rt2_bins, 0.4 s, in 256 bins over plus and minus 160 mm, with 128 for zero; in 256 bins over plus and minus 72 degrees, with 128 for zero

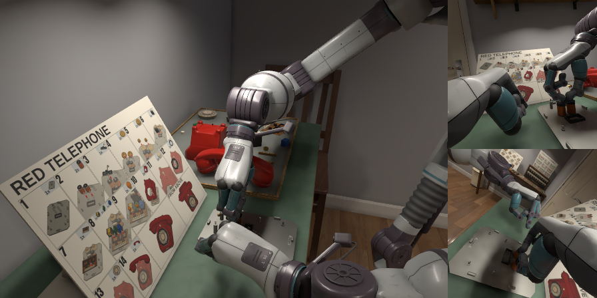R 700 -17 48, 5 7 -100, 67 73 9, 0, tips 24 44 133, 28 69 136, 9 56 78. L 773 83 56, 14 -71 -69, -70 42 -57, 0, tips 30 -53 101, 26 -59 153, 8 -54 93. Base. Camera 924 523 503, -31 -84 -44, -94 34 1

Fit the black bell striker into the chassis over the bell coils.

0 128 128 125 128 128 128 254 128 128 128 128 128 128 128 128 128 128 128 128 128 128 128 255 128 128 128 128 128 128 128 128 128 128 128 128
